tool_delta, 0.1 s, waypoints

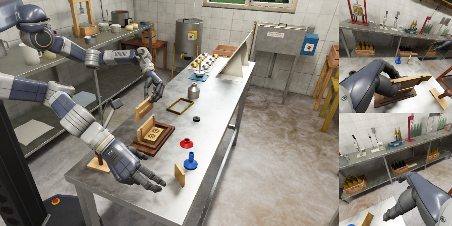R -43 481 475, 64 71 29, 42 0 -91, 96, tips 15 -11 123, 24 105 125, 6 106 125, -10 40 66, -22 39 59. L -80 495 914, -30 66 -69, -92 -1 39, 7, tips 16 -34 124, 24 -56 125, 7 -55 125, -10 -42 56, -22 -42 51. Base. Camera 669, 1 53 85, 100 -1 0

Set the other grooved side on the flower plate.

R500500500501500499500t500499500i500500500m500500500r500499499l500500500 L464431537501501500493t502482493i498509496m499508496r500499500l500500500 B500500500
